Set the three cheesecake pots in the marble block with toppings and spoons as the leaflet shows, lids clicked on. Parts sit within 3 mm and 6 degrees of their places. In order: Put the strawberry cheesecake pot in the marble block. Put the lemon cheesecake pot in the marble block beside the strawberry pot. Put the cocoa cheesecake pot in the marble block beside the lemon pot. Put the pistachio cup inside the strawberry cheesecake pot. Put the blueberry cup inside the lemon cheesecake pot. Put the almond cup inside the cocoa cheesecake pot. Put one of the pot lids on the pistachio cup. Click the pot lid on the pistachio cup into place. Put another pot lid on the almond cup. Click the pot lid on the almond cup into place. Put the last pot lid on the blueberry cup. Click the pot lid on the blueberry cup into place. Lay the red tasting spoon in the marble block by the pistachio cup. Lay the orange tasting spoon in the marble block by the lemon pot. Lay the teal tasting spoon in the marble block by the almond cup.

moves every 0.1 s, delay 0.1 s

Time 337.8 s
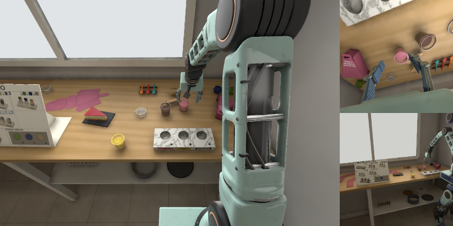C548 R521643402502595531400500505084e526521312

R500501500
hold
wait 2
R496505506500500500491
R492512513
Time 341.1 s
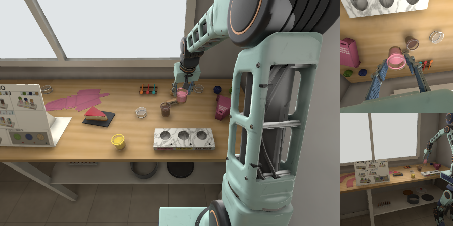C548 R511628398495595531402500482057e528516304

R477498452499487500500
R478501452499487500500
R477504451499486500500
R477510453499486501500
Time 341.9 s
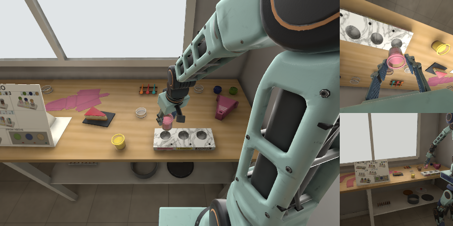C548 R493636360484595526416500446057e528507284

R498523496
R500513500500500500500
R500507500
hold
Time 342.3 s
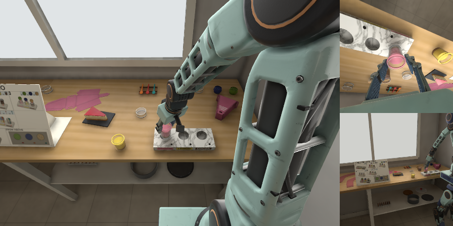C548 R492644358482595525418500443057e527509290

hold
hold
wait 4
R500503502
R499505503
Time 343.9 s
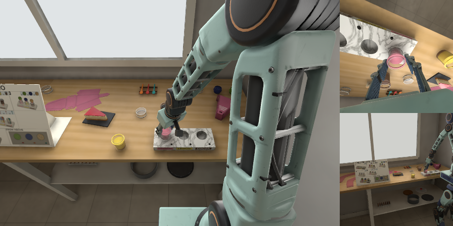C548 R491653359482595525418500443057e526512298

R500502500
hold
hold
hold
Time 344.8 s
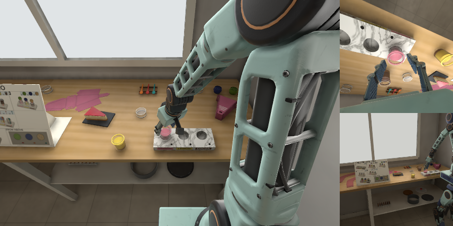C548 R491646359482595525418500443072e527511294

R462478490500496500500
R453489486500496500500
R449496485500496500500
R447499485500496500500
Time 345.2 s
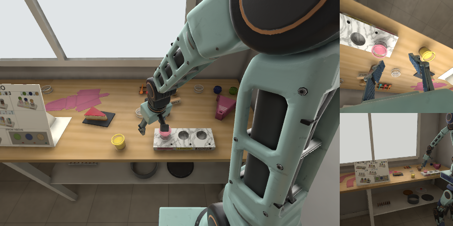C548 R474638353481595524421500438084e522508286

R448500486500497500500
R449502486500497500500
R453504487500497501500
R458506490500497501500
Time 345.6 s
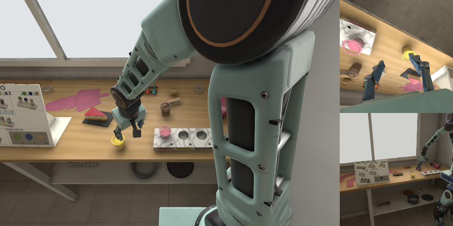C548 R454638348481595524424501435084e512510287

R469509495
R481512498
R492509500
R498505501
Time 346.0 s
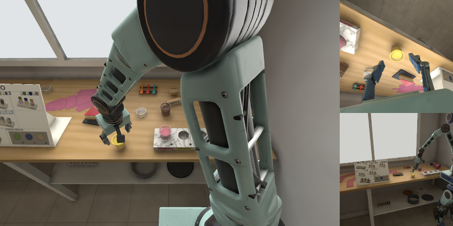C548 R440643345480595523426500433084e504513290

R500502501
R500501501
hold
hold
hold
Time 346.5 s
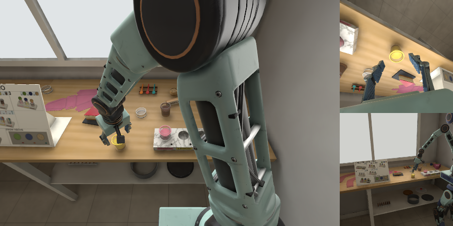C548 R440644346479595523426500433084e503514291

R498507502500500500491
R496515504
R494522506
R493523506500500500494
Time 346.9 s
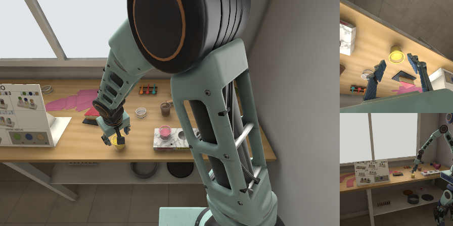C548 R439648347479595523426500433075e501516293

R495520504
R497514503
R499507502
hold
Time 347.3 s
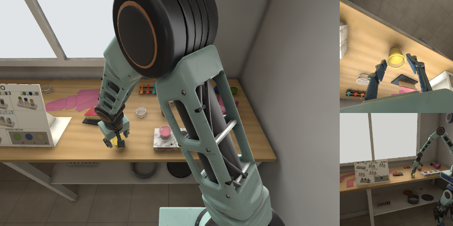C548 R437655349480595523426500433068e495520298

hold
R500500499500500500485
hold
R500500500
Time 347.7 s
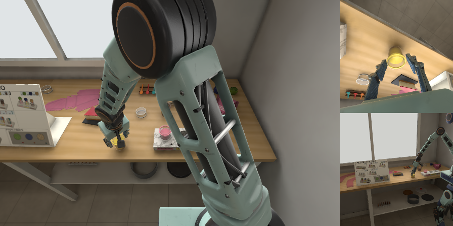C548 R437656349479595523426500433062e495520298

hold
hold
R500500500500500500493
hold
hold
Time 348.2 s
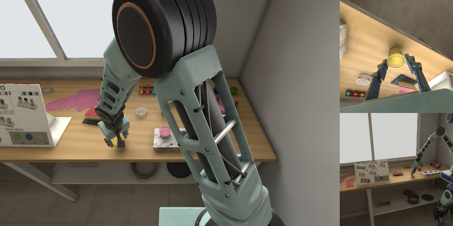C548 R437656349479595523426500433058e495520298

R500487500500500500504
R500473500
R500459500
R503454500500501500500
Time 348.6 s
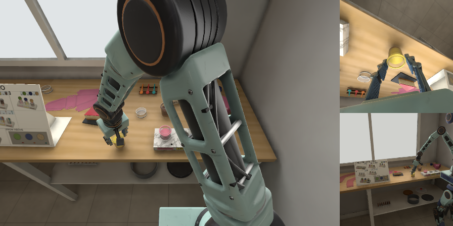C548 R437650349479595523426500433058e498518296

R514455502500502500500
R527462504500502500500
R539474506500502500500
R546484506500502500500
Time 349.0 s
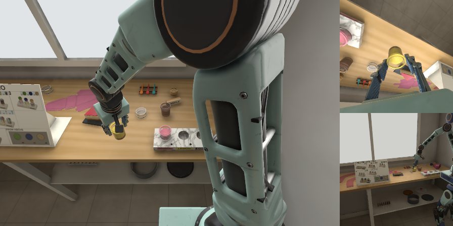C548 R443632350480595524424500435058e509510288

R549492507499502500500
R551495507499502499500
R551498508500502499500
R551500507500502499500
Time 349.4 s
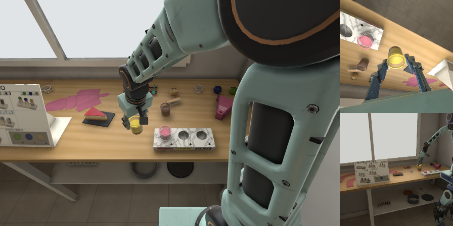C548 R464627352480595524422499437058e520506280

R551501507500502500500
R551500508500503500500
R551502508
R550505507500502499500
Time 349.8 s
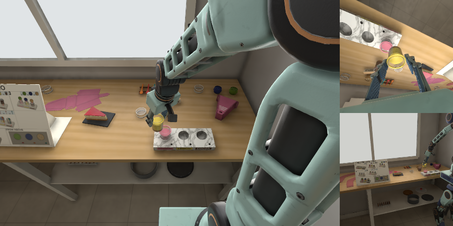C548 R486627356480595525420499440058e526505275

R550511507500502499500
R547517506500502499500
R536525505500502499500
R524530504
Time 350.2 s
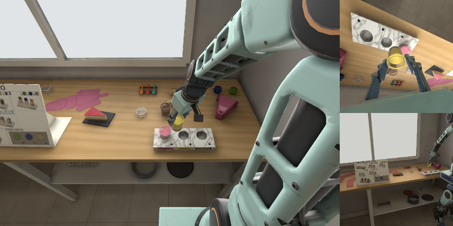C548 R507631358482595525419499442058e530505277

R512528502
R504521500500501500500
R500512499
R499507500
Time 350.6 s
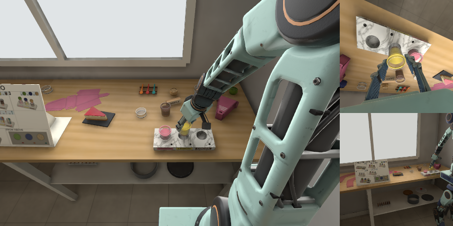C548 R514643359482595525418500443058e533508287

hold
hold
hold
hold
hold
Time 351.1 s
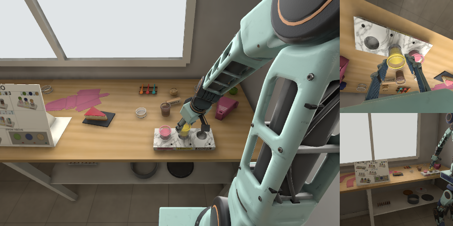C548 R514645359483595525417500444058e533508289

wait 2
R500505499
R500510499
R500513499
R500512500
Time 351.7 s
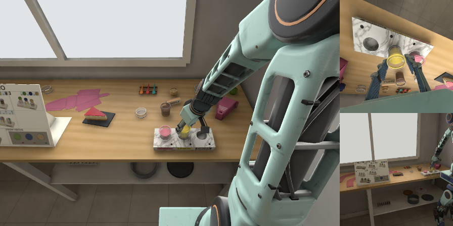C548 R514648359483595525418500443058e533509290

R500512500
R501511501
R501508500
R500505500500500500514
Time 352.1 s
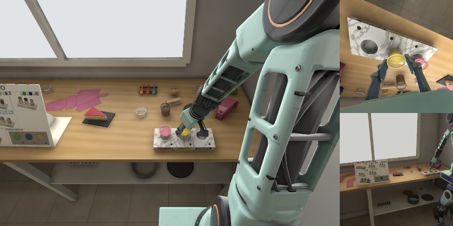C548 R514653359483595525417500444058e535511295

hold
hold
hold
hold
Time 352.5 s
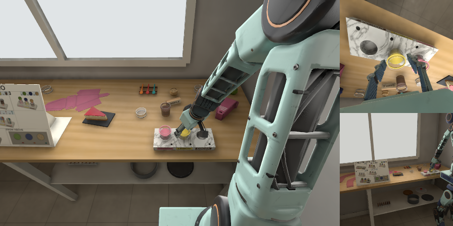C548 R514654359483595525417500444072e535512297

hold
R501486498500501500500
R501472499500504500500
R495465508500508500500
R486468523500511500512
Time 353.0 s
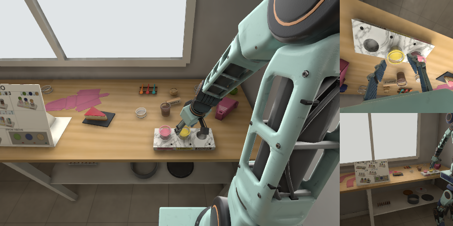C548 R514646359484595526415500447072e533509291

R478479537500512500500
R474491544500513500500
R472498548500513500500
R471500548500513500500
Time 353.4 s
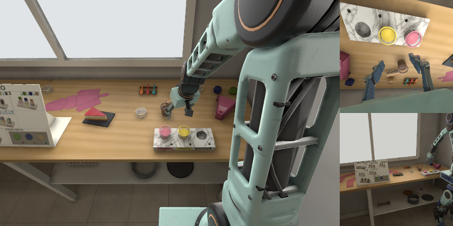C548 R506638373488595528408500461084e525510292

R473503544501512500500
R476506540501510500500
R484510529
R491512518501502500500
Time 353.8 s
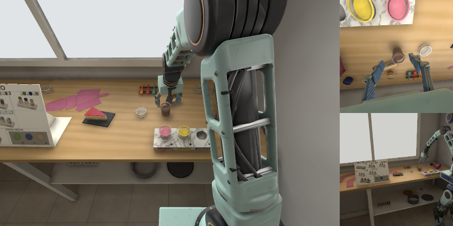C548 R493640394494595530402500479084e514518304

R496510509
R498506504
hold
hold
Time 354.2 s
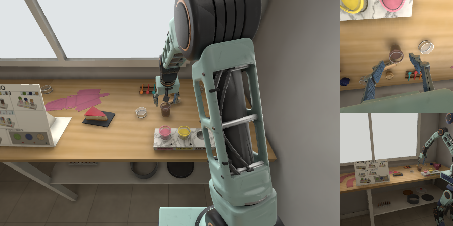C548 R492644398494595530402500479084e511522309

hold
R500508502500500500491
R499516505
R498522508
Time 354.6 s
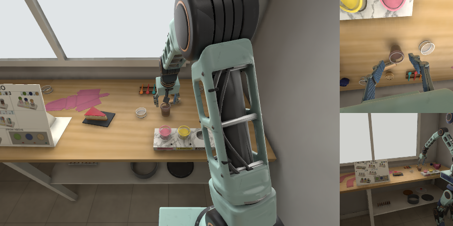C548 R492645398494595530402500479083e511522310

R498523508500500500493
R499520506
R499514505
R500506502
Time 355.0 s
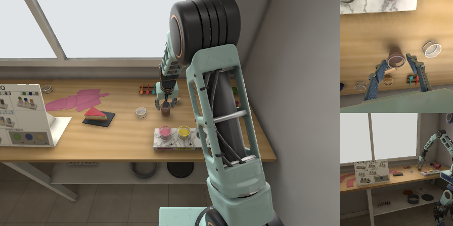C548 R491655401494595530402500479068e509528316

hold
R500500500
R500500500500500501485
hold
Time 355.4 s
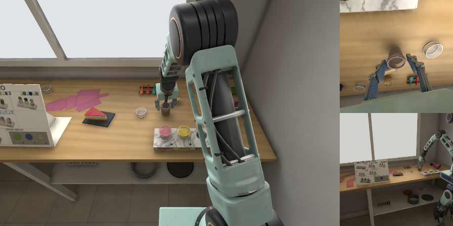C548 R491656402494595530402500479068e509529317

R501500500500500500500
hold
hold
R500500500500500500493
